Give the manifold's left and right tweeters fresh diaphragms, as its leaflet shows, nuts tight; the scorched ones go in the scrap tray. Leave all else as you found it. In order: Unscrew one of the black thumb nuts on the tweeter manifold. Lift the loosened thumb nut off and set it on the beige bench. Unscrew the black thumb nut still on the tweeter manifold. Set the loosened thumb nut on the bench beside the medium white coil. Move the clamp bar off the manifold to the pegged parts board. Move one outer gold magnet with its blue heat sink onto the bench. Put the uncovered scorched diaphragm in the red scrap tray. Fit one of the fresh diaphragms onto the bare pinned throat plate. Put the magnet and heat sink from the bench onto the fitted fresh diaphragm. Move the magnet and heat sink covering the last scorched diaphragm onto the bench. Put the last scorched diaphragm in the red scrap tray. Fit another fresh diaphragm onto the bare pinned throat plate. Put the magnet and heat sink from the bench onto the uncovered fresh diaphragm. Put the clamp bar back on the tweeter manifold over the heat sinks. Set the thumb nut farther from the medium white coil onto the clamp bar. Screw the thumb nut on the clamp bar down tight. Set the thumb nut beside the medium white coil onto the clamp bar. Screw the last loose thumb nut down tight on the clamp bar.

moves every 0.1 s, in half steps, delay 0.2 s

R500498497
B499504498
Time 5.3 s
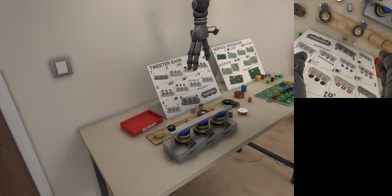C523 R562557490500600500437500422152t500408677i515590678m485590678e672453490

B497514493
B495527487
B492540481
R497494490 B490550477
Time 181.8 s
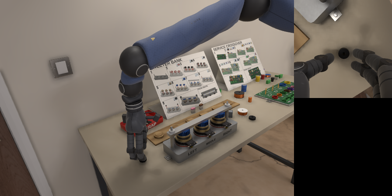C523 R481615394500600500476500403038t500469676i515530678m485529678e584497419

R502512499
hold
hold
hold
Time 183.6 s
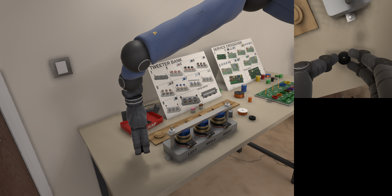C523 R482606395500600500524500403019t500479676i515520678m485520677e586487415

R509434499498398501500e517430456
R514436499500398500500
R517438500500398500500
R520438500498398501500
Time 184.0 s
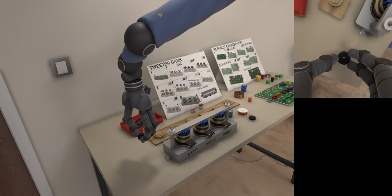C523 R484590395500600500590500457019t500479676i515520678m485520678e592466403

R524440500498398501500
R533444501500398500500
R538450502500396500500e536438454
R547458503498398501500e541440458
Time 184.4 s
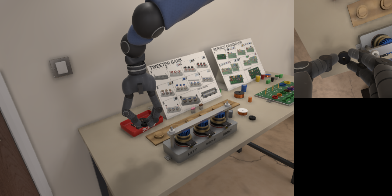C523 R489578395500600500594500533019t500479676i515520678m485520678e600451394

R554464503498398501500e543446464
R557476503500398500500e541452468
R560488504500398500500e534460468
R557506503499398498500e524470468
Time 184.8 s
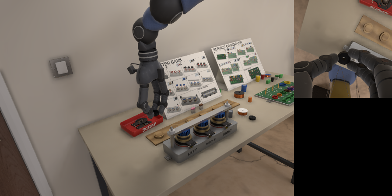C523 R501571396500600501543499590019t500479676i515520678m485520678e610438384

R548522502499400498500e511482467
R533538501497402500500e494498485
R517548500498408501500e484512509
R509546499500434500500e483522527
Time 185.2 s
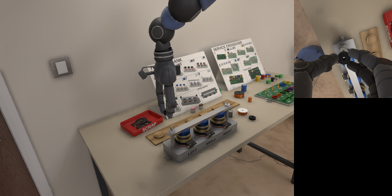C523 R510574397500600501477499597019t500479676i515520678m485520678e614433378

R503538498500462500500e486524535
R502520499500482500500e490518524
Re494510512
hold
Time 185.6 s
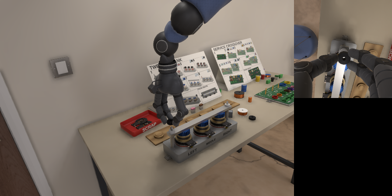C523 R512584398500600500437500578019t500479676i515520678m485520678e611436383

hold
hold
hold
hold
R499498496
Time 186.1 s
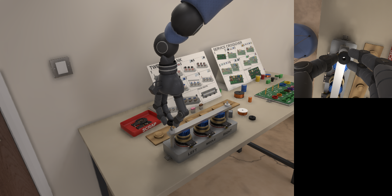C523 R512584398500600500437500578019t500479676i515520678m485520678e612436383

hold
hold
R499502498e494508512
R500506500e494512519
R502508499e495514524
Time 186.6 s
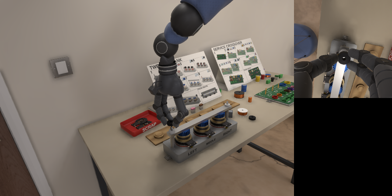C523 R512584397500600500437500578019t500479676i515520678m485520678e611436383

R502508499e495514524
R500506497e495514524
R500504497e495514524
Re496510515
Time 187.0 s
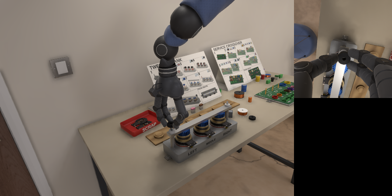C523 R512587398500600500437500578019t500479676i515520678m485520678e611438388

hold
hold
hold
R500502497e494510512
R499506498e492516520
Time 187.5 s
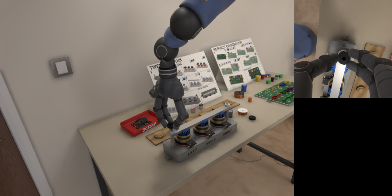C523 R512587398500600500437500578019t500479676i515520678m485520678e611439390

R499506498e493516525
R500502497502506499500e496516525
R499498496503544500500e499520536
R498500497500586500500
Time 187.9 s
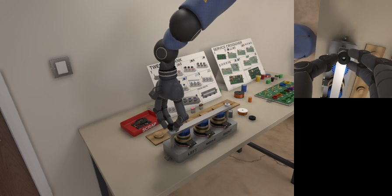C523 R512589398500600500437500578019t500478676i515520678m485520678e611441393

R498498497500604500500
R498498497502608499500
R496498495502608499500e496534545
R498498497500608500500
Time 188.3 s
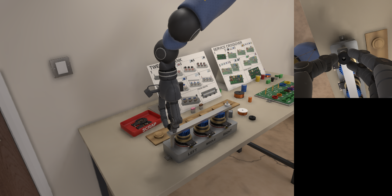C523 R512589398500600500496500600019t500478676i515519678m485519678e612447405

R498500497500606500500
R496500498502602499500
R496498498502602499500e493536535
R498498497500602500500
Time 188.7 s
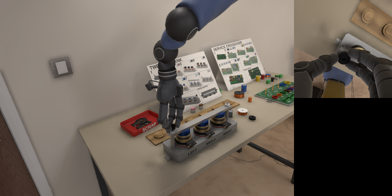C523 R511589398500600500563500578019t500478676i515520678m485520678e613453414

R499500498500602500500
R497500500502602499500e493540535
R497498500502602499500
R499498498502602499500
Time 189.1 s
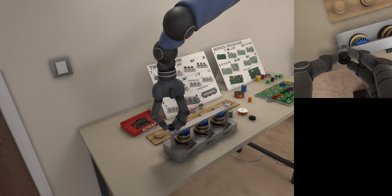C523 R511589398500600500599500511019t500478676i515520678m485520678e613461422

R499500498500600500500e494540529
R500498500500594500500e496526518
R502498499500588500500e495518511
R500500497502586499500
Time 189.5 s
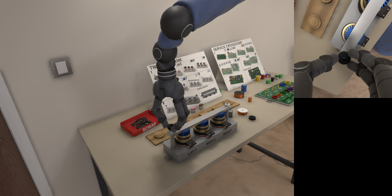C523 R511589398500600500579500438018t500479676i515520678m485520678e612468429

R500498497502590499500
R500498497500594500500e495536524
R500500497500598500500
R500500497500598500500e494534519
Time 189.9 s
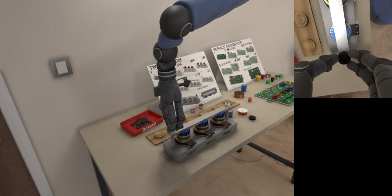C523 R511589399500600500522500403018t500479676i515520678m485520678e612473433

R500498497500598500500
R500498497502598499500
R500500497502596499500e492532513
R499500496500596500500
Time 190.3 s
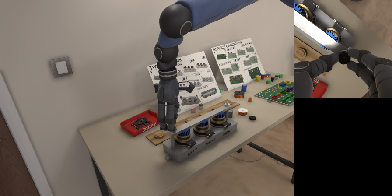C523 R512589399499600500450499413018t500479676i515520678m485520678e612480438

R499498496500596500500e494530512
R499498496500592500500
R499498496502586499500e494516505
R499498496502570499500e496502498
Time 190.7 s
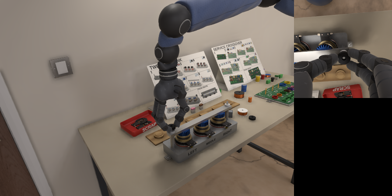C523 R512589398499600500405499469018t500478676i515520678m485519678e611487441

R499498496500538500500
R499498498
hold
hold
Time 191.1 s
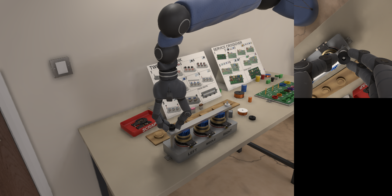C523 R512589398500600500402500519018t500478676i515519678m485519678e611489442

Rt500507498i500496499m500496499e498490494
Rt500501500i500499500m500499500e499480488
Rt500499500i500501500m500501500e499480488
R500500497500492500500t500498500i500503500m500503500e500482490
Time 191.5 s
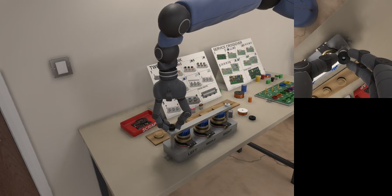C523 R512589398500600500402500519019t500478676i515520678m485519678e611486440

R500502497500458500500t500497500i500504500m500504500e501480487
R499504496500420500500t500494500i500507500m500508500
R499502496500404500500e501476484
R500500497500402500500
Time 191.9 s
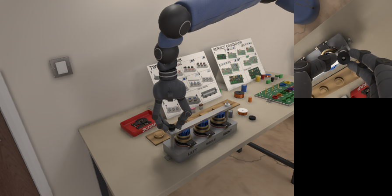C523 R512589398500600500400500505024t500475677i515522678m485521678e611482438

R499496498500402503500e503472483
R499498498498400501500m500501500
R499496498500402500500
R499498498500410500500
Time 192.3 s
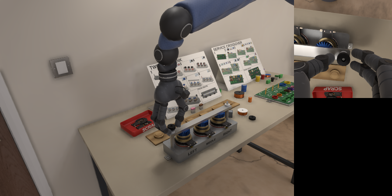C523 R512590398500600500429500429035t500470677i515528678m485528678e612474434

R499498498500416500500
R498498497498416501500
R498498497500410503500
R498496497501404502500
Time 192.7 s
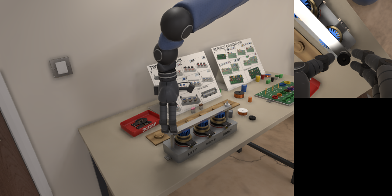C523 R511590398500600500482500402035t500470677i515528678m485528678e612470431

R499496496500402500500e495470469
R499496496500402500500
R499498496498400501500e498468467
R499498496498398501500
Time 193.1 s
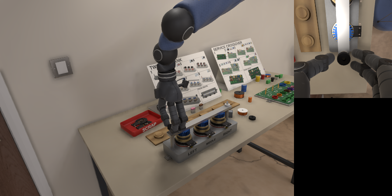C523 R511590398500600500552500414035t500470677i515528678m485528678e612464425

R499498496501398502500
R499498496501398502500
R499498496498396501500e494470457
R499496496498396501500
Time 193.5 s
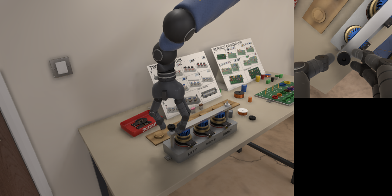C523 R511590398500600500597500475035t500470677i515528678m485528678e612456417

R502496496501396502500
R502498496500396500500
R502498496498394501500e492474451
R500496497498392501500
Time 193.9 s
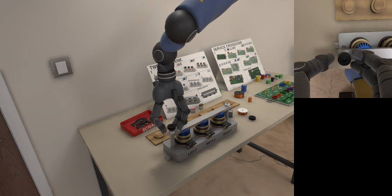C523 R511590398500600500586499552035t500470677i515528678m485528678e611449407

R502496496498392501500
R502498496498392501500
R502498499501396502500
R502498499501430502500
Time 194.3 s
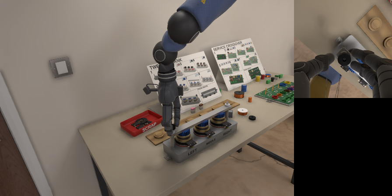C523 R511590397501600500510500599036t500470677i515528678m485528678e610441392

R500496497500472500500
hold
hold
R502500496t500503500i500498500m500498500
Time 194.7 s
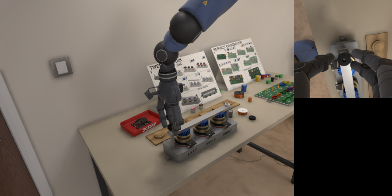C523 R511590397500600501468499595036t500470677i515528678m485528678e609440387

Rt500512500i500489500m500489500e500508517
Rt500513500i500488500m500488500
R502498499500502500500t500504498i500497499m500497499e500512524
Rt500514494i500490496m500490496e500514527
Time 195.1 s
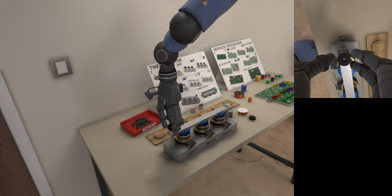C523 R512590397500600501468500595029t500474677i515525678m485526678e609440389

R500498497500506500500t500527486i500480491m500479491e500518534
R498496497500540500500m500480492e501524549
R498496497500576500500i500480492m500480492
R497496500502594499500t500527487i500478492m500479492
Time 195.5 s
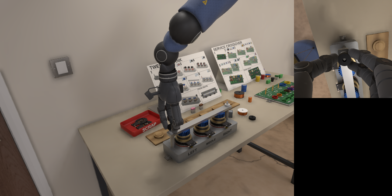C523 R512590397500600500475500597017t500480676i515520677m485520677e611443397

R497496500502602499500t500530484i500475489m500476490
R499496498500604500500t500536480i500471487m500473488
R499496498500604500500
R500496500502604499500
